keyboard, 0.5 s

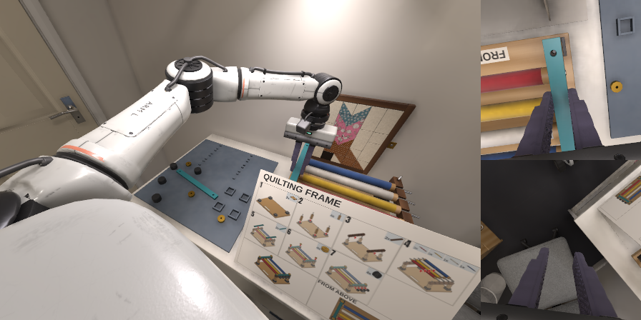R 437 228 -126, 0 100 0, -21 0 98, 34. L 196 374 400, 0 100 0, -87 0 49, 21. Base. Head 40 40. Camera 552, 0 64 76, 100 0 0

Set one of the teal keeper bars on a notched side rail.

L> f15 x21
